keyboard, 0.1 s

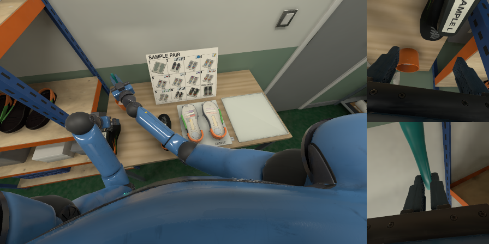R -356 469 529, -58 -11 81, -81 2 -59, 14. L -382 558 314, -21 85 48, -97 -13 -20, 94. Base. Head -10 60. Camera 702, 0 87 50, 100 0 0

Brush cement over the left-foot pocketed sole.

R> d16 f1 s1 k1 e1 l1 x14
